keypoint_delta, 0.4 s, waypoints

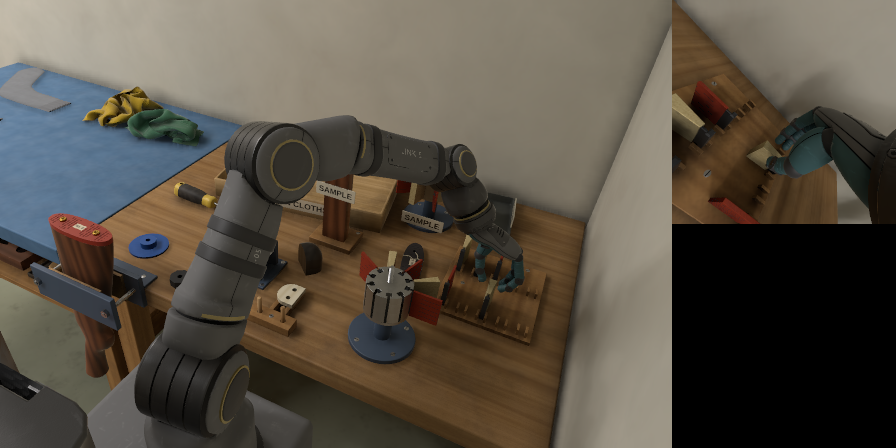R 297 566 653, 0 100 0, 90 0 -44, 21, tips 13 22 104, 17 55 105, 3 56 105. Base. Camera 636, 3 58 81, 100 -6 0

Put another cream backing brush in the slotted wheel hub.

R501520498510500497487500508t500505500i500491500m500495500 B500500500
